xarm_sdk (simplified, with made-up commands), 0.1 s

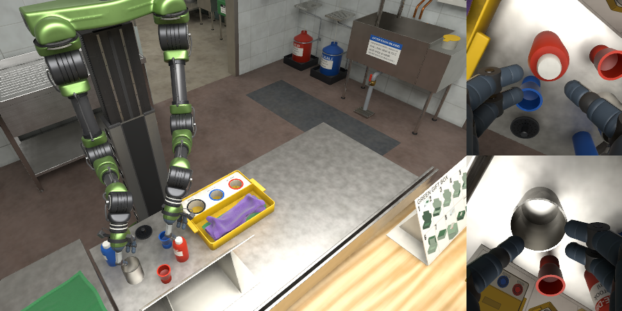R 539 -318 136, 0 0 -100, -71 70 0, 37, tips 0 -27 146, 12 27 146, -12 27 146. L 579 -123 171, 0 0 -100, 50 -87 0, 37, tips 0 27 145, 12 -27 146, -12 -27 146. Base. Camera 1345 -389 1216, -62 44 -65, 60 80 -3
right.set_servo_cartesian([539.5, -318.3, 136.1, -179.9, 0.0, -134.8])
right.set_gripper_position(249)
right.move_thumb(0.0, -27.4, 145.7)
right.move_index(11.5, 26.7, 146.2)
right.move_middle(-11.5, 26.6, 146.4)
left.set_servo_cartesian([578.8, -123.1, 171.0, 179.7, -0.1, 30.0])
left.set_gripper_position(250)
left.move_thumb(0.0, 27.5, 145.3)
left.move_index(11.5, -27.0, 146.2)
left.move_middle(-11.5, -26.6, 146.3)
base.move(0.0, 0.0, 0.0)

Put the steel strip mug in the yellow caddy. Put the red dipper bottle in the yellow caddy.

right.set_servo_cartesian([540.6, -321.4, 134.6, -180.0, 0.1, -134.8])
right.move_thumb(0.0, -27.2, 145.7)
right.move_index(11.5, 26.6, 146.2)
right.move_middle(-11.5, 26.8, 146.5)
left.set_servo_cartesian([579.8, -126.4, 170.2, 179.8, -0.2, 30.0])
left.move_thumb(0.0, 27.7, 145.3)
left.move_index(11.5, -27.4, 146.7)
left.move_middle(-11.5, -27.4, 146.8)
